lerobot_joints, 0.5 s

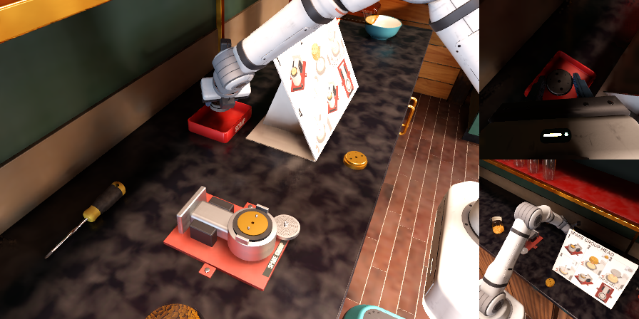R joints -3 41 93 -66 36 -75, 742 -79 997, 44 -51 -74, -76 -65 0, 55. Torso joints 547. Base. Camera 319 640 1506, 34 -68 -65, -88 -47 2
{"j1.pos": -3.4, "j2.pos": 41.3, "j3.pos": 92.9, "j4.pos": -65.8, "j5.pos": 36.1, "j6.pos": -75.2, "grip.pos": 50, "t1.pos": 547.5, "forward.pos": 0.0, "left.pos": 0.0, "turn_left.pos": 0.0}

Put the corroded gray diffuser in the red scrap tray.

{"j1.pos": -2.7, "j2.pos": 43.9, "j3.pos": 91.7, "j4.pos": -67.8, "j5.pos": 35.1, "j6.pos": -73.4, "grip.pos": 41, "t1.pos": 547.4, "forward.pos": -0.1, "left.pos": 0.0, "turn_left.pos": 0.0}
